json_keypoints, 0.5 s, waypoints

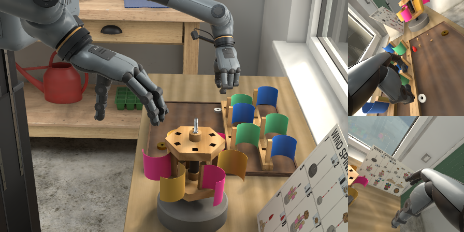R 465 -294 379, 22 1 -98, 97 6 22, 96, tips 17 -13 122, 29 106 123, 6 107 125, -18 107 121. L 435 440 100, -2 -5 -100, -59 81 -3, 19, tips 18 -22 108, 26 -71 109, 6 -44 75, -13 -40 67. Base. Camera 828 -1047 812, -31 83 -47, 93 36 2
{"right": {"points": [439.0, -295.6, 496.1, 408.8, -297.7, 366.3, 521.7, -290.6, 391.8], "thumb": [16.9, -12.8, 121.9], "index": [29.1, 106.0, 123.5], "middle": [5.6, 107.0, 124.6], "ring": [-18.0, 106.8, 121.1]}, "left": {"points": [437.7, 446.5, 219.5, 423.3, 455.7, 99.1, 446.5, 424.2, 100.3], "thumb": [17.5, -21.7, 107.9], "index": [26.2, -71.2, 109.1], "middle": [5.6, -43.5, 74.7], "ring": [-13.1, -40.3, 66.5]}, "base": [0.0, 0.0, 0.000]}

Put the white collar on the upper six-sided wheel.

{"right": {"points": [439.2, -295.8, 495.8, 408.9, -298.0, 366.0, 521.9, -290.9, 391.4], "thumb": [16.8, -12.7, 121.9], "index": [29.1, 105.9, 123.5]}, "left": {"points": [423.2, 472.1, 190.2, 414.0, 485.1, 69.7, 434.9, 452.0, 70.9], "thumb": [17.3, -21.8, 107.5], "index": [26.0, -71.3, 109.1], "middle": [5.6, -43.5, 74.8], "ring": [-13.1, -40.4, 66.6]}, "base": [-0.1, 0.1, 0.000]}
